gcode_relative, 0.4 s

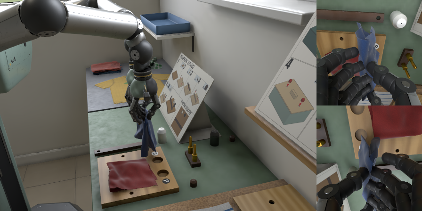R 595 -161 196, 0 4 -100, -98 -20 0, 0, tips 0 -10 145, 23 28 145, 0 8 148, -23 -1 146. L 579 -78 195, 4 -22 -97, 98 19 0, 1, tips 0 5 144, 23 -25 146, 0 -14 147, -23 0 147. Base. Camera 635 -1060 662, 0 90 -43, 100 -3 -6

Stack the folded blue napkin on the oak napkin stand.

T1 G91 G1 X20.9 Y-82.5 Z-0.2 A-1.5 B-0.4 C0.6 S0.0
T2 G91 G1 X19.9 Y-82.6 Z-0.3 A-2.0 B-0.3 C0.6 S0.0
